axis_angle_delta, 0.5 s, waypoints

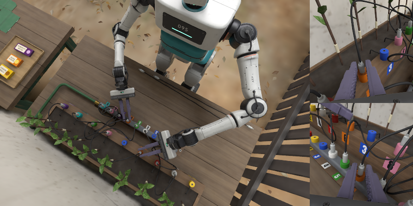R 588 -72 74, 72 56 -41, 62 -79 1, 20. L 700 101 140, 66 -62 -41, -68 -73 0, 20. Base. Camera 632 154 1040, -20 -13 -97, -50 86 -2

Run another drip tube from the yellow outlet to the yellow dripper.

right position: -11.4 -4.6 4.5; rotation: -0.82 0.44 0.37 23.5; gripper: 2.4
left position: -13.6 12.5 1.9; rotation: 0.86 0.34 -0.39 23.9; gripper: 2.4
base: 0.0 0.0 0.0
